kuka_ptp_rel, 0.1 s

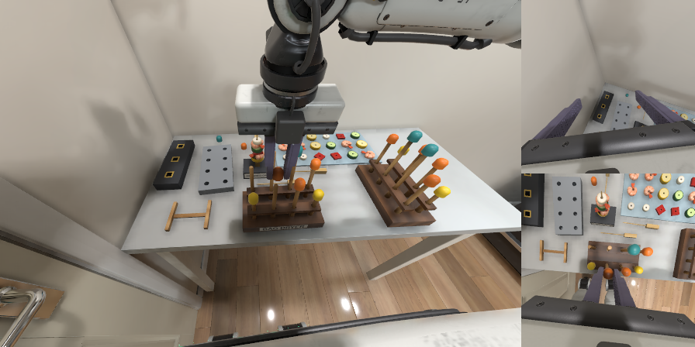R joints 116 27 -89 112 -72 93 -88, 381 -71 207, 14 -2 -99, -11 -99 0, 23. L joints 142 0 -125 37 117 -94 50, 611 155 483, 52 25 -82, 42 -91 0, 128. Torso joints 351. Camera 149 -9 459, 67 -8 -74, -11 -99 0

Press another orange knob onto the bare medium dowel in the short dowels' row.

R: PTP_REL {A1 -0.05, A2 0.07, A3 -0.01, A4 0.02, A5 -0.04, A6 -0.02, A7 -0.05}
R: GRIP(0.0)
L: PTP_REL {A1 -0.09, A2 -0.15, A3 -0.01, A4 -0.24, A5 -0.01, A6 -0.05, A7 -0.07}
